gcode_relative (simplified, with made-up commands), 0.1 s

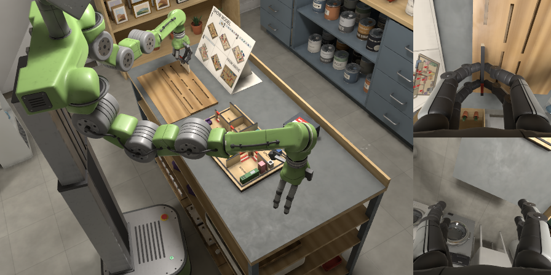R 624 -463 300, 0 0 -100, 76 64 0, 126, tips 18 -74 147, 18 74 147, -18 74 147, -18 -74 147. L 445 645 88, 0 0 -100, -95 -30 0, 1, tips 18 8 146, 18 -8 146, -18 -8 146, -18 9 146. Base. Camera 294 -1135 1353, 8 68 -73, 97 -22 -10

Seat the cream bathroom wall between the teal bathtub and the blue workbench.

T2 G91 G1 X8.2 Y-23.2 Z3.9 A0.1 B-0.1 C4.3 S0.6
